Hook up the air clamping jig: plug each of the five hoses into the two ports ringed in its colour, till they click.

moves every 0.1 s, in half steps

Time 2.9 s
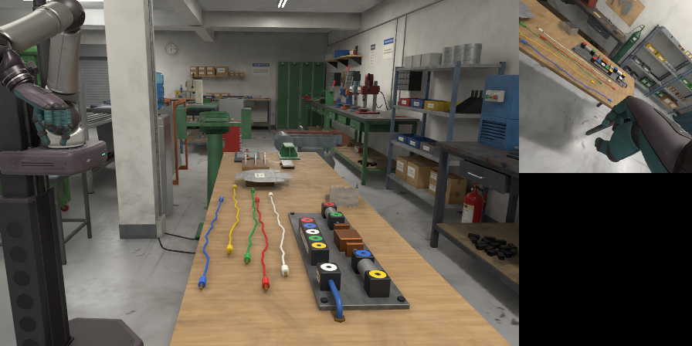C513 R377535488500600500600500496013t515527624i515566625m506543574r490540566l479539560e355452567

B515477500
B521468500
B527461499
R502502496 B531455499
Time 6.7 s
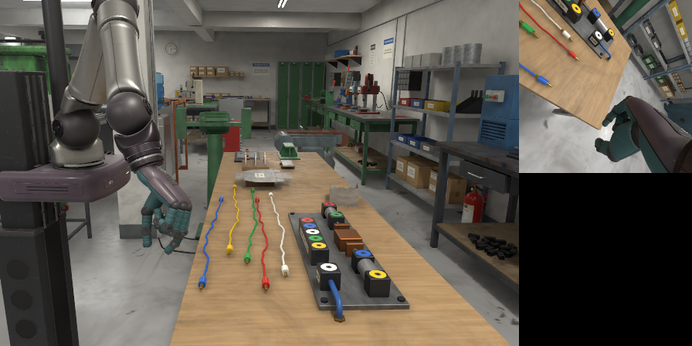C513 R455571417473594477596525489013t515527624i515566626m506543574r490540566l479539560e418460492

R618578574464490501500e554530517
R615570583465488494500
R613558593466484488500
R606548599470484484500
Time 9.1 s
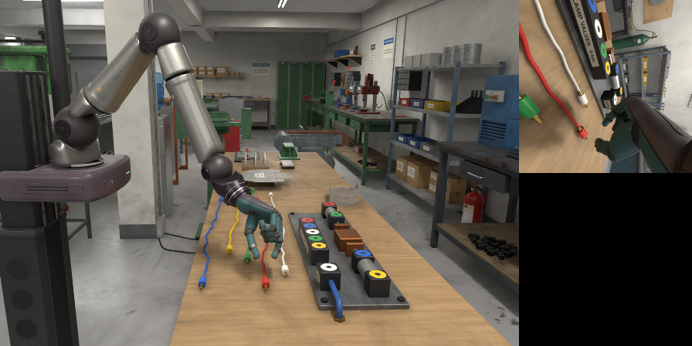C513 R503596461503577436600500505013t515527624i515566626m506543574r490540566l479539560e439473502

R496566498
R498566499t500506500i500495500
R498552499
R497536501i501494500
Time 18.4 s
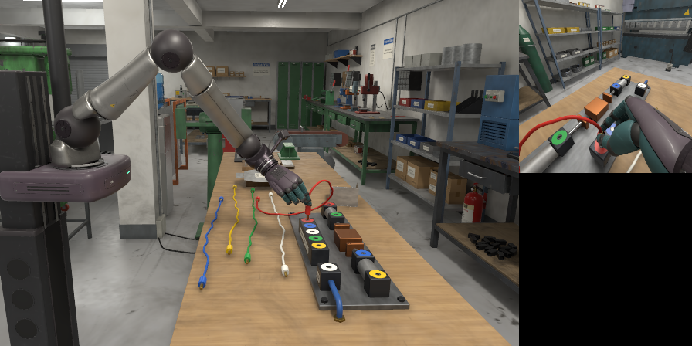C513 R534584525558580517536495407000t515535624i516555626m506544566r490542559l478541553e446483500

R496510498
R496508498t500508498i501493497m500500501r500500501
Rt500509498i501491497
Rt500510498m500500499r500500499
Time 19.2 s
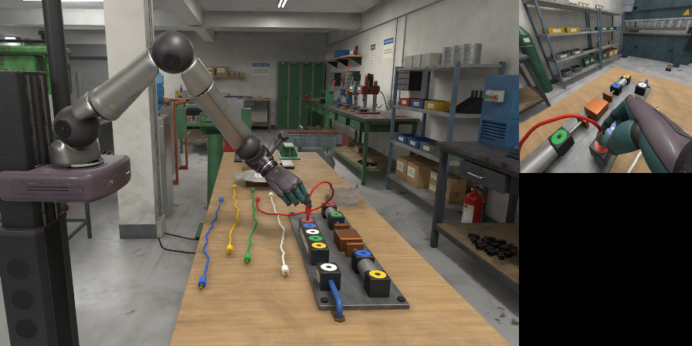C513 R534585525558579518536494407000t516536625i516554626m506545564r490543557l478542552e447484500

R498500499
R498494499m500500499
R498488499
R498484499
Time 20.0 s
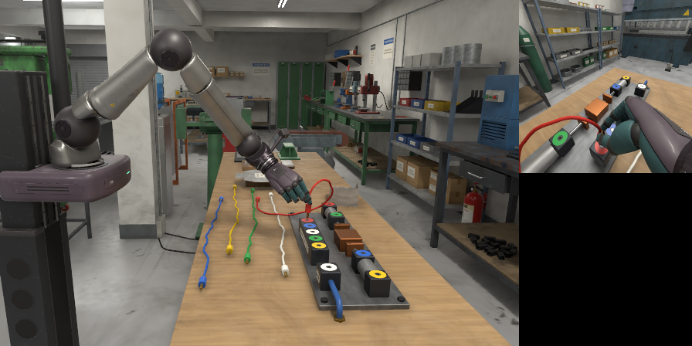C513 R534583525558580517536495407000t515536625i516555626m506544564r490542557l478541552e446482500

hold
hold
R496498498503500495500e502506492
R495500497502500490500
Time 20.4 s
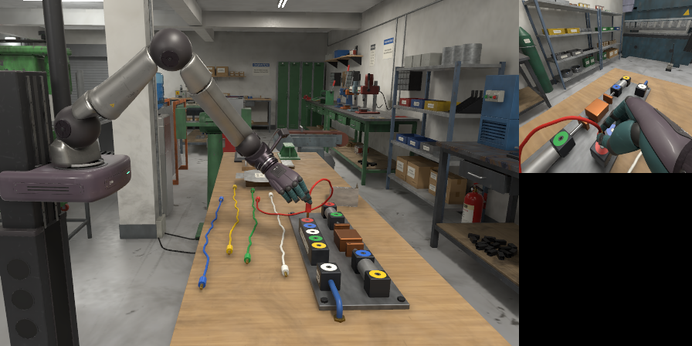C513 R534583525559579518536495407000t515536625i516555626m506544566r490542558l479541553e446482500

R493504497
R495508497
R496510500501500498500
R497512501
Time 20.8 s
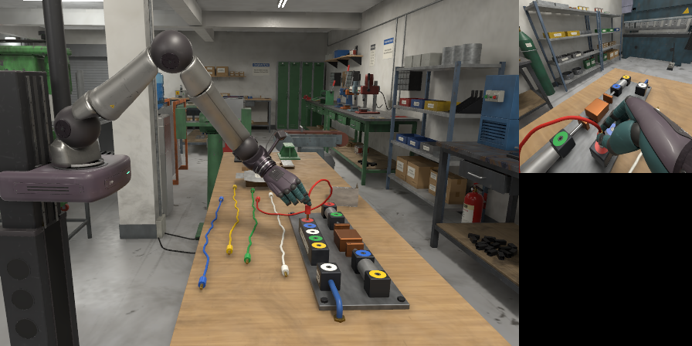C513 R533584525561577518535494407000t515536625i516555626m506544566r490542558l479541553e446483499

R498510499
R498508499
R498508499t500508498i501492497m500500501r500500501l500500501
Rt500509498i501491497
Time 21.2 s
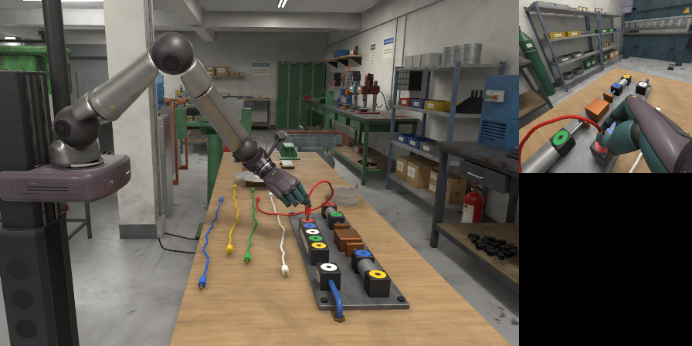C513 R533585525562577519536494407000t516536625i516554626m506544566r490542559l478541554e447484499

Rt500510497i502490497m500500499r500500499l500500499
Rt500511496i502489496m500501498r500501498l500501498
Rt500512496i502488496m500501497
R496504498t500514496i502487495r500501498
R496500498l500500499
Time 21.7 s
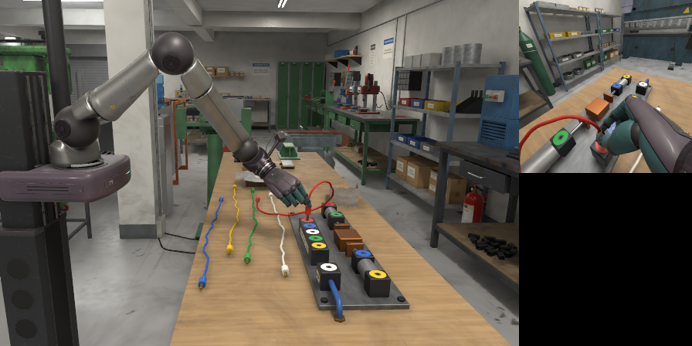C513 R533585525562577519536494407000t516536625i517553626m506545564r490543557l478541552e447484499

R496494498m500500499
R498488499
R500484500
R500486500t500510497i502490497
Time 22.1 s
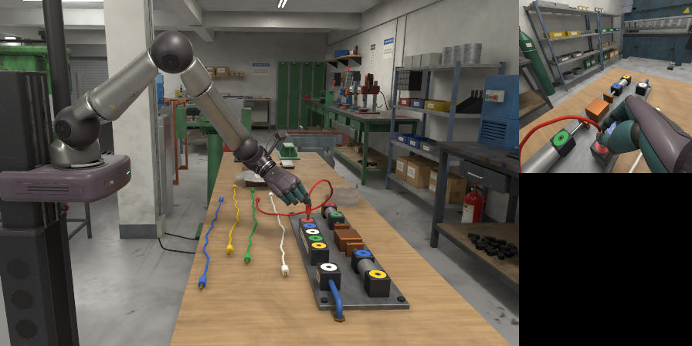C513 R533584525561577519535494407000t516536625i517554626m506545563r490543556l478541551e446483499

R498492499t500507498i501493498m500500501l501500501
Rm500499502r500499501
Ri501492497m500499503r500499502l501500502
Rt500507498r500499502l501499502
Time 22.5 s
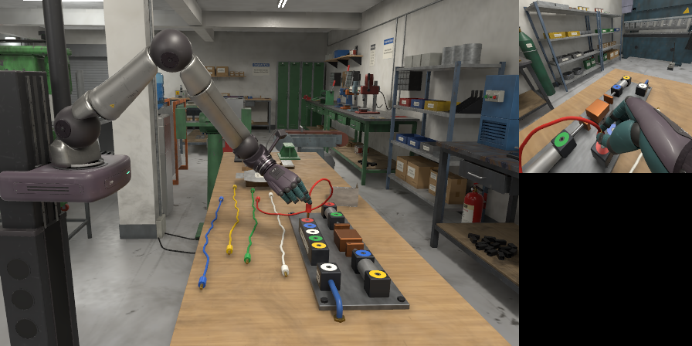C513 R533583525561577519535494407000t516536625i517555626m506544565r490542557l478541552e446483499

hold
hold
hold
R495500496512500499500
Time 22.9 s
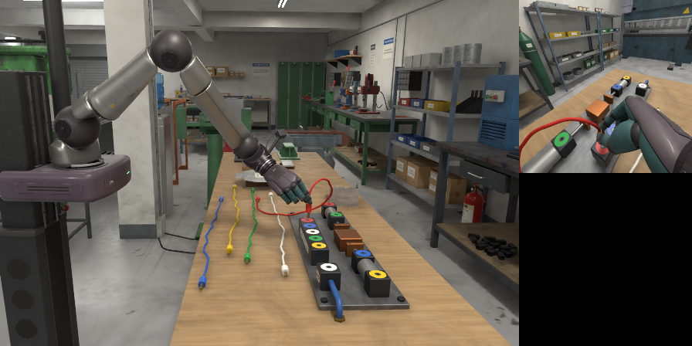C513 R533583525561577519535495407000t516536625i517555626m506544566r490542559l479540553e446483499

R492502494520500496500
R492504494519500498500
R495508496510500498500
R498510499
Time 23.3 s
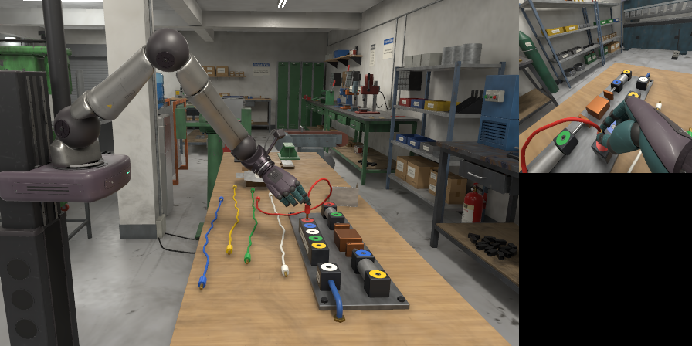C513 R533584525562574526535503407000t516536625i517555626m506544566r490542559l479540553e445483496

R498512499
R498510499
R498508499
R498504499
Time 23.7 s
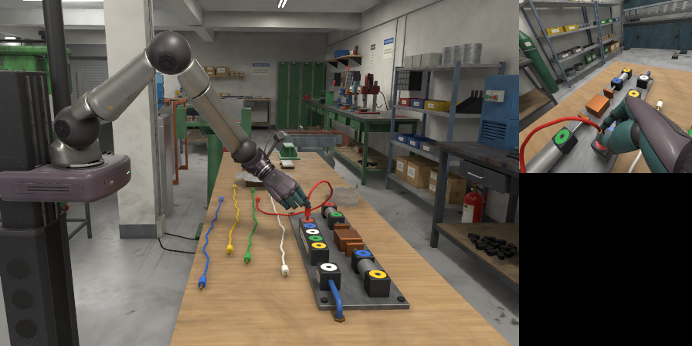C513 R533586525562574526535503407000t516536625i517555626m506544566r490542559l479540553e446484496

hold
hold
R497510501500508500500t500509497i501490497
R496518505500516500500t500510497i501489496m500500499l500501499
R494524508500522500500t500511497i501487496m500501498r500501498
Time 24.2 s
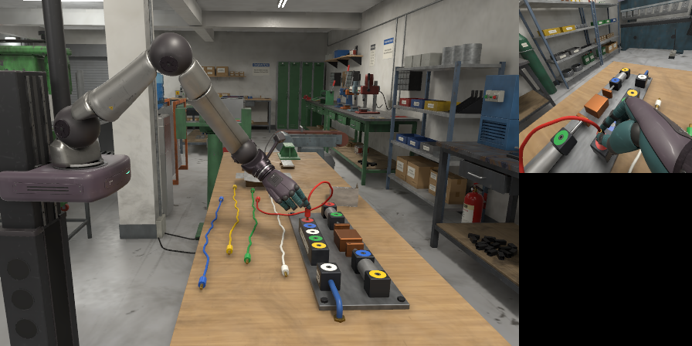C513 R533587525564574523532503405000t516536625i517555626m506544566r490542559l479541553e447485497

R493528510500524500500t500513496i501486495l500501498
R493528510500524500500t500514496i502486495m500501498
R492534512501522503500r499501499
R494534513501518503500t500514495i502486495
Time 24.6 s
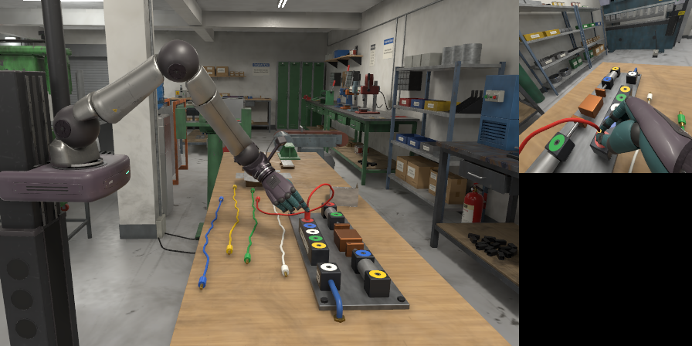C513 R532589526567573513517502402000t517537625i516554626m506545563r490543557l478541551e451489502

R497530512503512504500
R495528511
R495528511502502505500
hold
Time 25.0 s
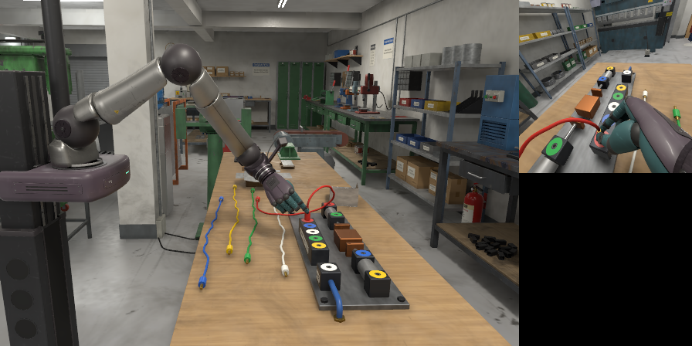C513 R532590526568572509511502401000t517537625i516553626m506545563r489543557l478542551e452491503

Rt499509498i502490497
Rm500499502r500499501l500500501
R496526509
R498510504t499511497i501488496m500499502r500499502
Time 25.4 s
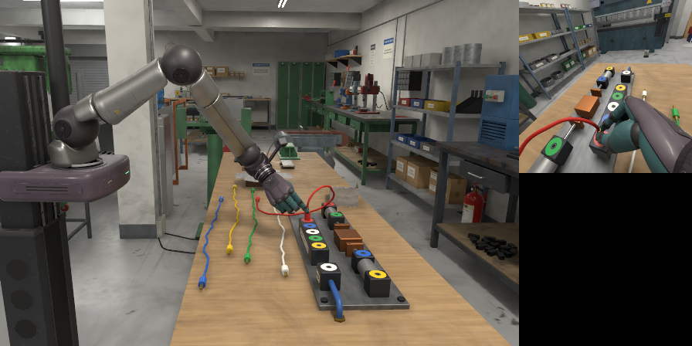C513 R532590526568572509511502401000t518537625i517554626m506544565r490542557l478541552e452491504

R500496500t498512496m500500501r500500501l501499501
R501492498t498506498i500494498m500500503r500500502l501499502
R496492498t498496499i499506500m500500506r500498503l501499504
R481488498t499489499i498514499m500499508r500499503l500499503
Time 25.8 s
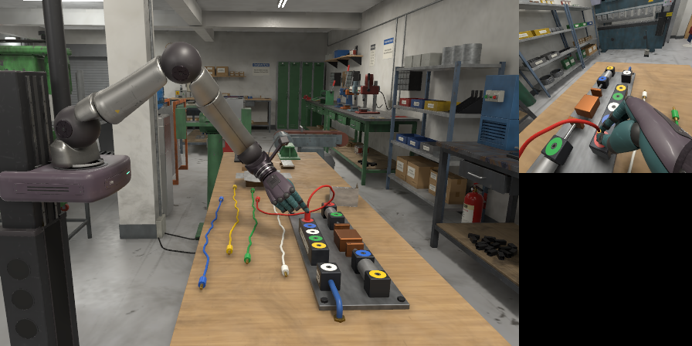C513 R532589526567574510511503401000t515536625i516554626m506544568r490542560l479540554e451489503

R463480494500498500500t500488499i498519499m500500506e484476483
R450476474498490508500i499513498r500500502l500500502
R447476453497482516500t500496500i500505499m500500501r500500502
R457480437494474526500r500500502
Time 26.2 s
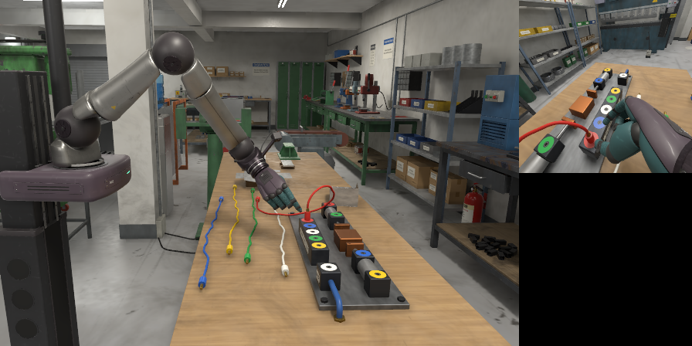C513 R526586523564576512515503401017t515525624i515570625m506544574r490541562l478540557e446483498

R469486434494470531500t500505500i500496500r500499503l501499502
R478490434492468531500
R482494436489468532500t500504500i500496500
R480494435487468532500
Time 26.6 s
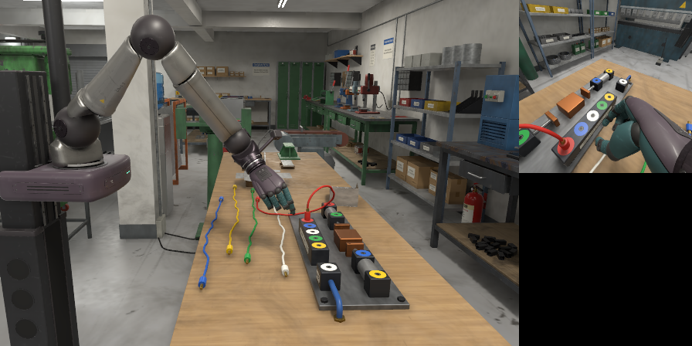C513 R519584511544588518534502406011t515529624i515566625m506543574r490540566l479539559e437475490

R479494437485468531500t501506499i501494499m500500498r500501499l500501499
R475496440484466530500t500501500i500499500m499500500r500501500l500500501
R471498444484466530500t500504499i500495499m500500499r500500499l500500499e470488475
R466500446482466529500t499497501i499502501m500500501r500500501l500500501e474492476
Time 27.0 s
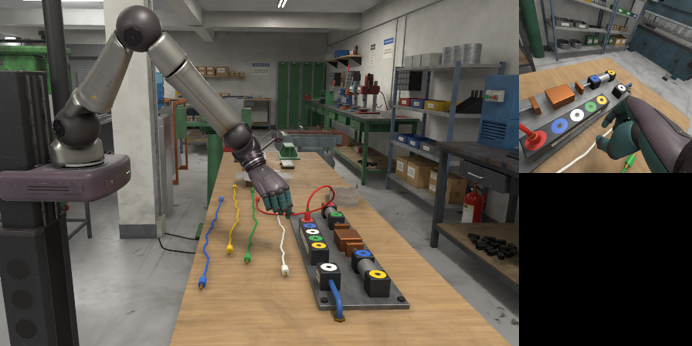C513 R515584500523596516552502415006t516532624i516563625m506543573r490541565l478539559e431472486

R465502448480466528500
R461504451478466527500r500500501
R458504453476468526500t500499500
R454506456475468524500
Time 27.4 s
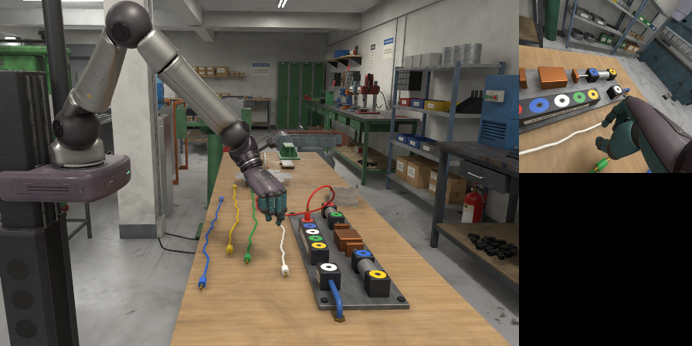C513 R508585490504600506568502427009t515530625i515564626m506543574r490540566l478539560e426470483

R453508460474468523500
R452508462474466521500
R450510465473468520500
R448510464471468519500
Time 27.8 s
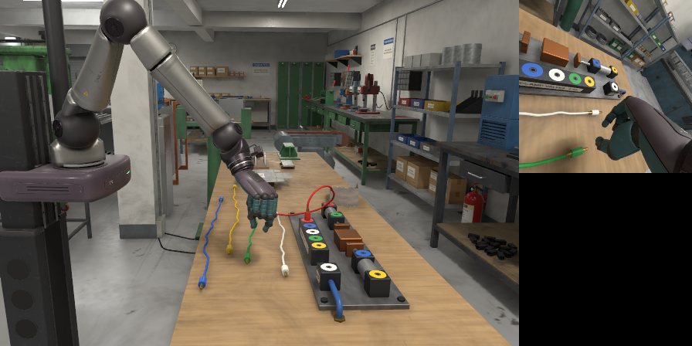C513 R499586482491599490581501442009t515530624i515564626m506543574r490540566l478539560e424468483

R447512468470468517500
R445512467470468517500
R445512467469468514500
R445512467469468514500e494496499
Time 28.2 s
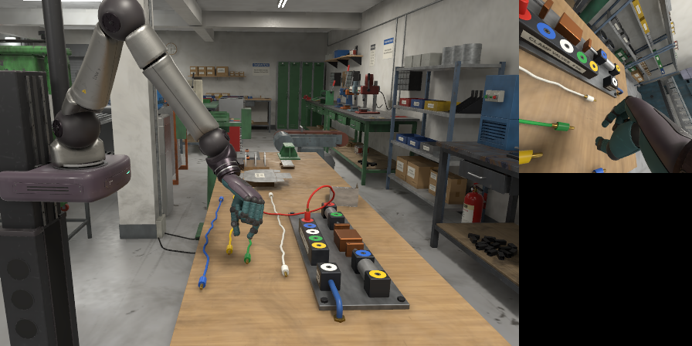C513 R491588476485595471590501457009t515530624i515564626m506543574r490540566l478539560e423466485

R444512469468466511500e494500493
R443514466467468509500
R442514468465468508500
R440514467466468506500
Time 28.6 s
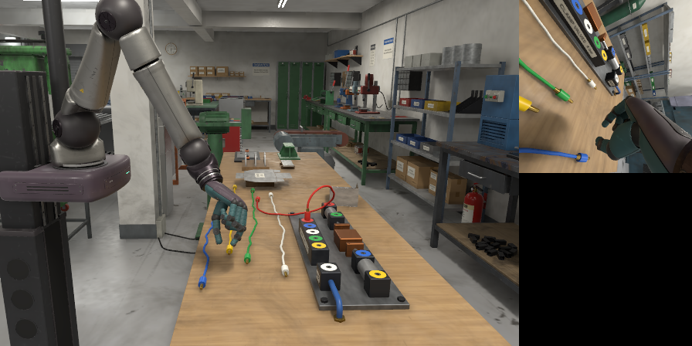C513 R480591469488584447598500478009t515530624i515565626m506543574r490540566l478539560e422466483

R442516468467468504500
R443524466468468502500
R448534471469470501500
R464544483478478500500e531558457
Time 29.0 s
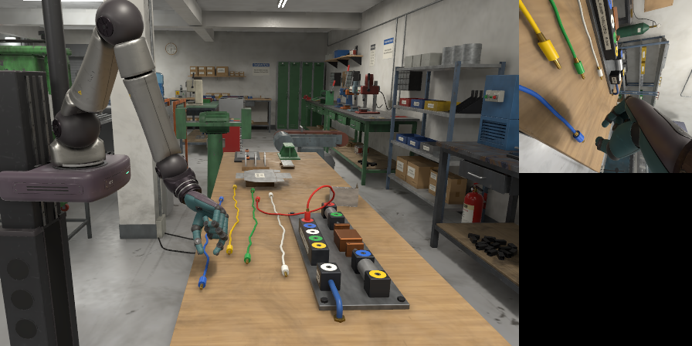C513 R470594462498571430600500498010t515530624i515565626m506543574r490540566l478539560e424471479

R481548493487488500500e533560463
R492534498
hold
hold
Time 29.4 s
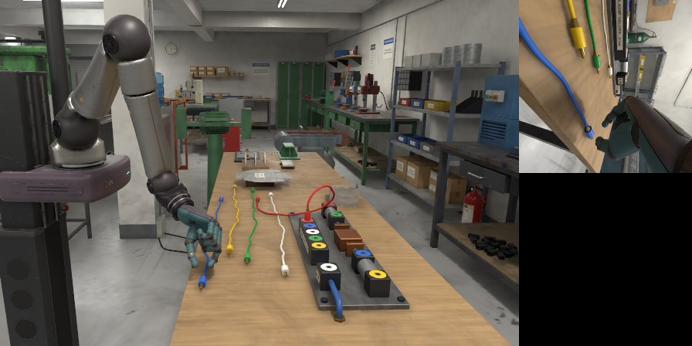C513 R468601461502567426600500503010t515529624i515565626m506543574r490540566l478539560e428479474

hold
hold
R500522500
R502542501498500499500
R500548500
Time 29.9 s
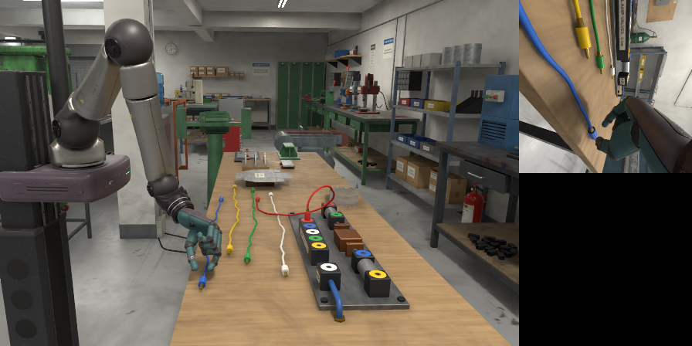C513 R468604461502567426600500503010t515529624i515565626m506543574r490540566l478539560e431482473

R500536500t500505500i501494500
R497518501
R497508501t500505500i501493500
Rt500504500i500494500
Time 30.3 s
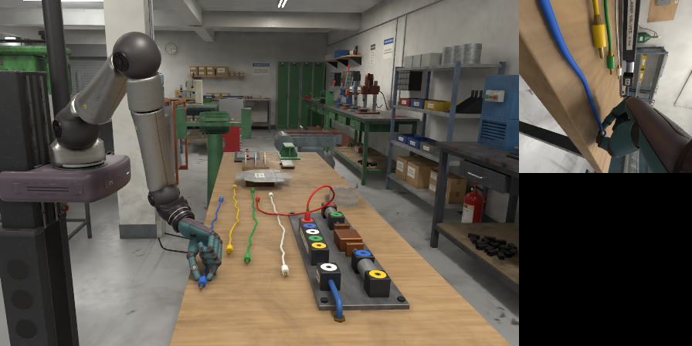C513 R468609461502567425600500503002t515534624i516559626m506543574r490540566l478539560e434488471

R500502500t500504500i500494500
Rt500501500i500496499
Rt501504498i501494497r500500499l501500499
Rt501509497i501491496m500500497r500500497l501500497
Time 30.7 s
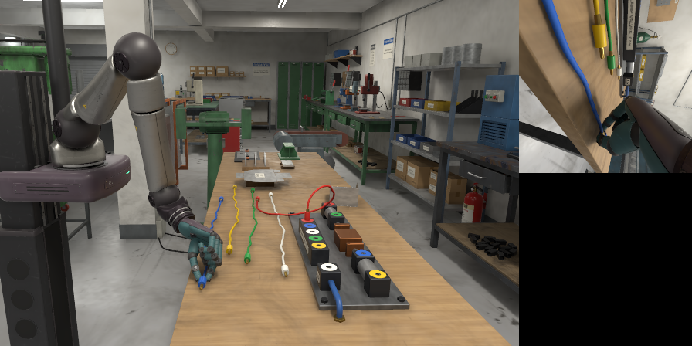C513 R468609461502567425600500503000t515535625i516556626m506543574r490540566l478539560e434488471

Rt501512496i502488496
Ri502487496m500500497r500500497l501500497
R496496500m500500497r500500497l501500498
R496482500502500501500m500500497l501500498
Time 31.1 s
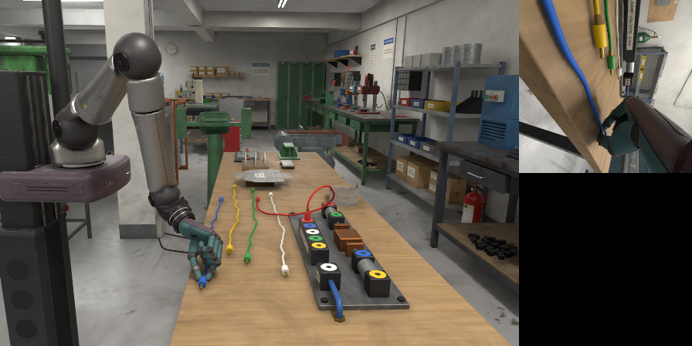C513 R469609461502567425600500503000t515536624i516555626m506543571r490540562l479539556e434488471

R500464500504502500500t501512496m500500497r500500497l500500498
R517446506515510501500t501510497i502489496m500500497l500500498e458434518
R534442512527518499500t501507498i501493497m500500497r500501497l500500498
R553448519536524499500t501506499i501494498m500501498l500501499
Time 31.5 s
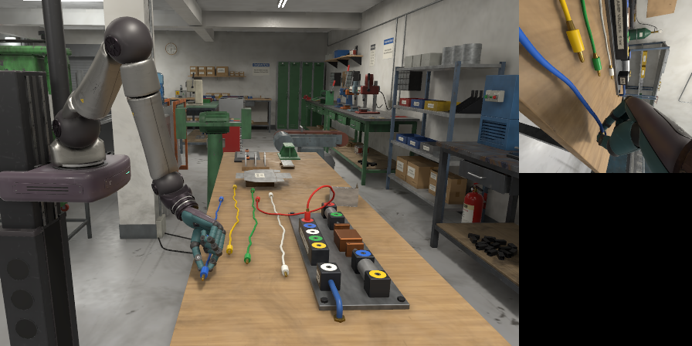C513 R470603461500570429600500500000t515535624i516554626m506544567r490540559l479539554e428478474

R564462524538526498500r500502499
R571470527538526498500i501493498
R570474529537526496500m500500501r500501501e491478520
R569474526538526494500l500500501
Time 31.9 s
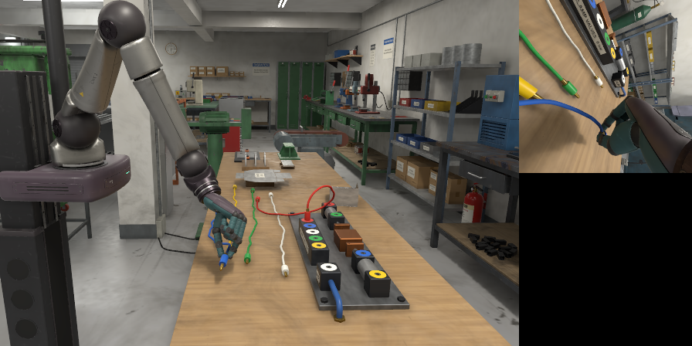C513 R483596467489586451598502482000t515535625i516555626m506545565r490542558l479540553e424470479

R568476525537526491500
R569476526538526489500
R569476526538526489500
R568476525537526487500
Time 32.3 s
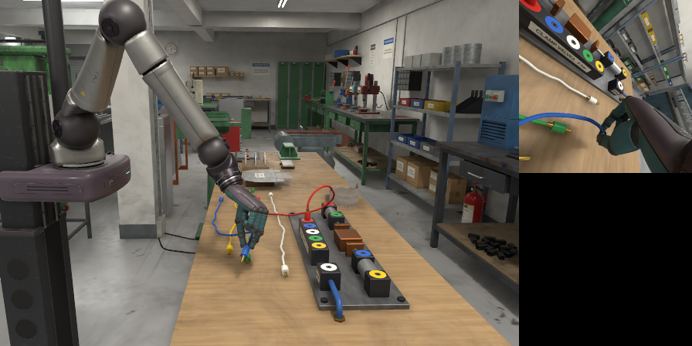C513 R495593473488596474594503467000t515535625i516555626m506544566r490542559l478540554e424469481

R566476525535528486500e504512486
R564478524536528484500
R564478524535526483500
R561478525533526482500
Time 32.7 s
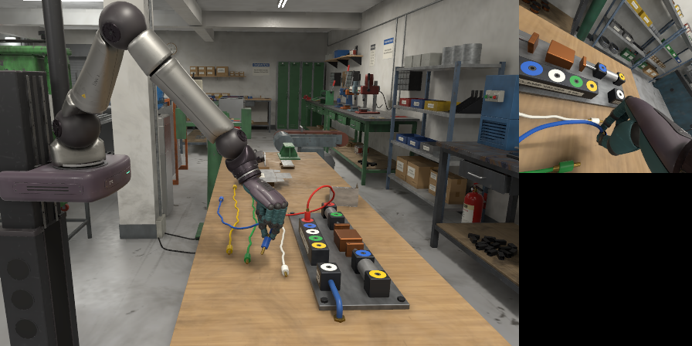C513 R508589478495600498588504452000t515535625i516555626m506544566r490542559l478540554e425472479

R561478529534526481500
R560478533534528481500
R556478536533528478500
R552478540531528477500
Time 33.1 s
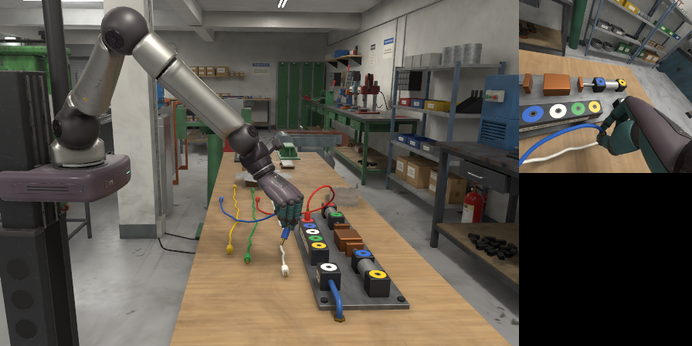C513 R519585484508598518579505439000t515535625i516555626m506544566r490542559l478540554e427475477

R547476545529528476500
R543474549527528475500
R536474555528528473500
R527476559526528473500
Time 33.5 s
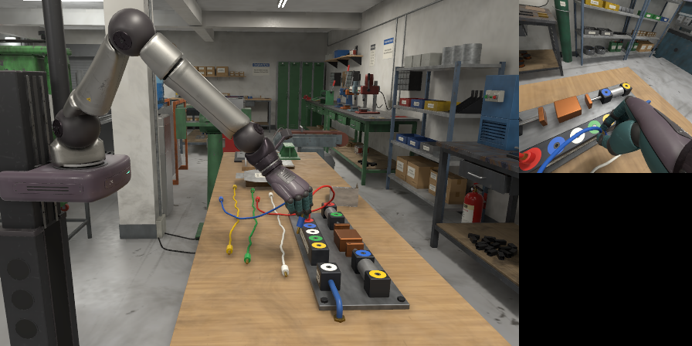C513 R528581494526591532568506427000t515535625i516555626m506544566r490542559l478540554e429475480

R520476565524528472500e508510497
R515476567525528470500
R512480568524528469500
R510492567521526470500
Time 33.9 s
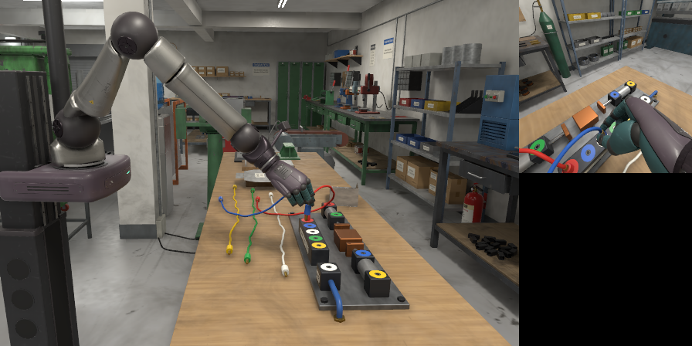C513 R532577505547579538556507417000t515535625i516555626m506544566r490542559l478540554e431477479

R509508564519524474500
R505528545513516482500
R501538521507508490500
R498530504
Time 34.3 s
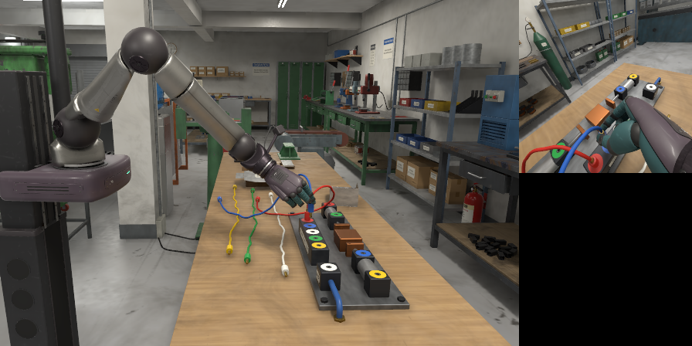C513 R534580514561569539547508412000t515535625i516555626m506544566r490542559l478540554e437485477

hold
hold
hold
R498500499
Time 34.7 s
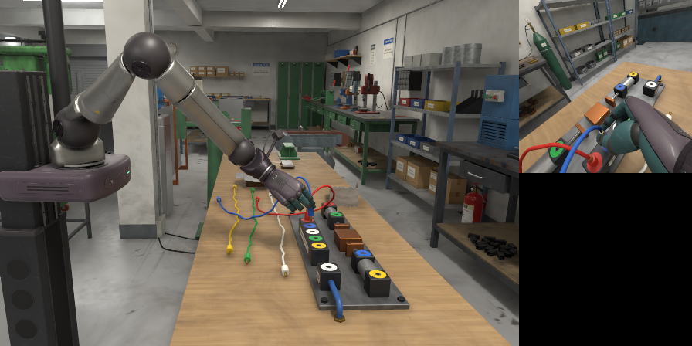C513 R534582514561569539547508412000t515535625i516555626m506544566r490542559l478540554e438487477

hold
hold
hold
hold
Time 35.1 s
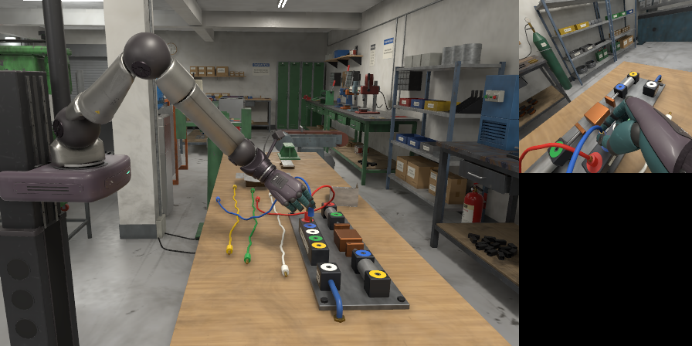C513 R534582514561569539547508412000t515535625i516555626m506544566r490542559l478540554e438487477

hold
hold
hold
hold
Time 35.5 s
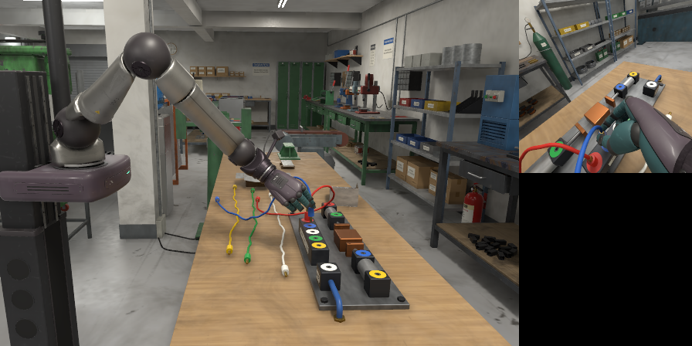C513 R534582514561569539547508412000t515535625i516555626m506544566r490542559l478540554e438487477

hold
hold
hold
hold
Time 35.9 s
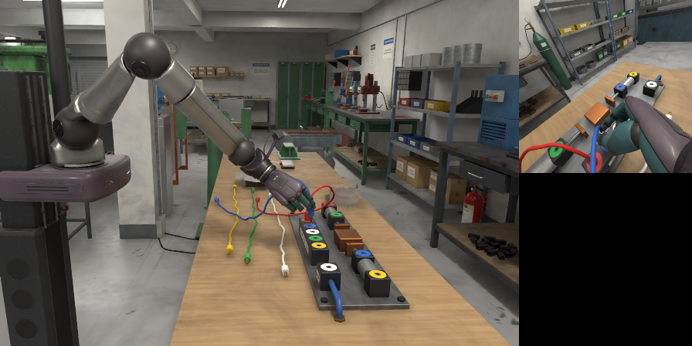C513 R534582514561569539547508412000t515535625i516555626m506544566r490542559l478540554e438487477

hold
hold
hold
hold
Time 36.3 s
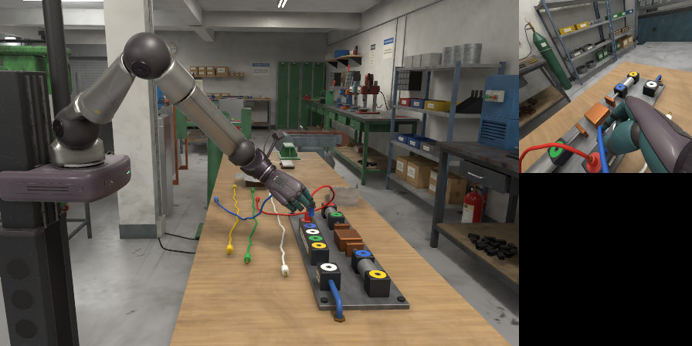C513 R534582514561569539547508412000t515535625i516555626m506544566r490542559l478540554e438487477

hold
hold
hold
R498500499489500508500
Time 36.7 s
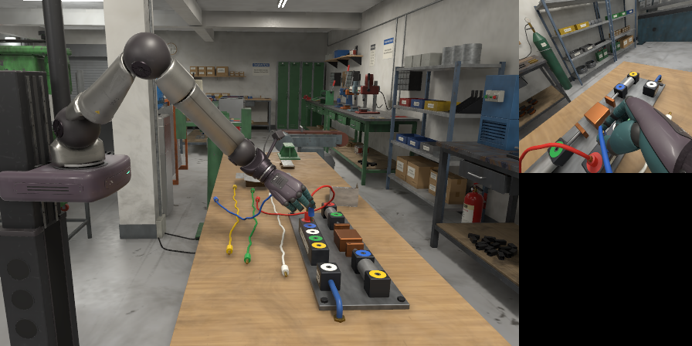C513 R534582514561569539547508412000t515535625i516555626m506544566r490542559l478540554e438487477

R496500498482500514500
R497502501483500512500
R497508501490500506500
R498512499
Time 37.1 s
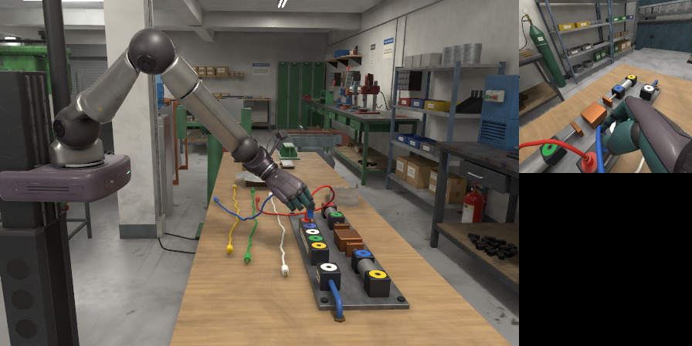C513 R534583514556576533547503412000t515535625i516555626m506544566r490542559l478540554e439485482

R498512499
R498512499
R497510501
hold
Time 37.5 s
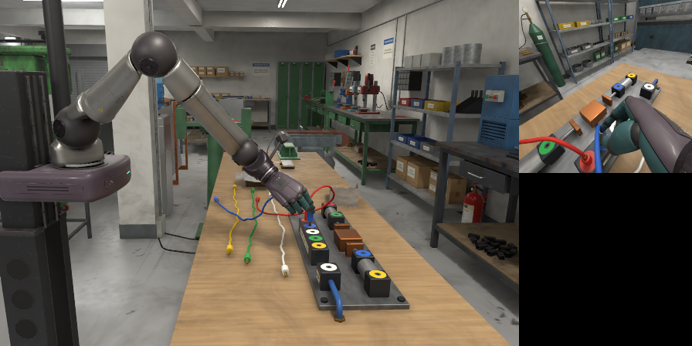C513 R534586514556576532547503412000t515535625i516555626m506544566r490542559l478540554e440486482

hold
Rt500508498i501492498
Rt501509497i502490497m500500499l500501499
Rt501510497i502489496m500500498r499500498l500501498
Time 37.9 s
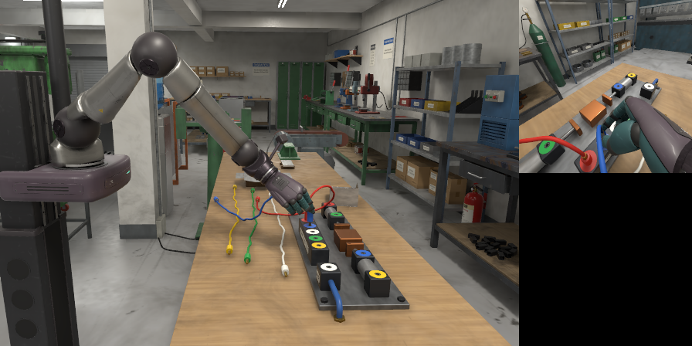C513 R534586514556576532547503412000t515535625i516555626m506544566r490542559l478540554e440486482

Rt501512496i502488495
R498502499500502500500t501514496i502486495m500500498r500501498
R497510501500508500500l500500499
R496518505500516500500r500501499
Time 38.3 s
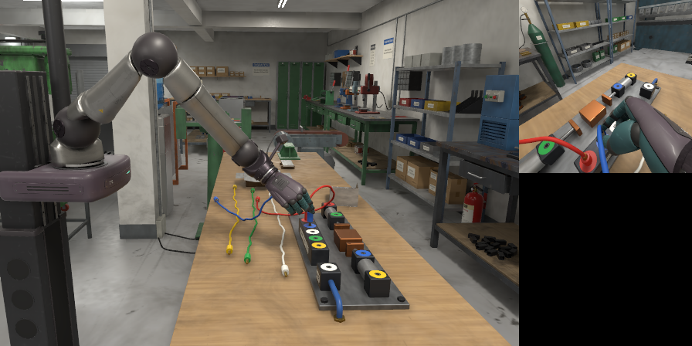C513 R534586514557576532546503411000t515535625i516554626m506544564r490543557l478541552e441487482

R495526506499522502500
R492532507499524502500
R493530510500524500500e529532518
R490534511501522503500
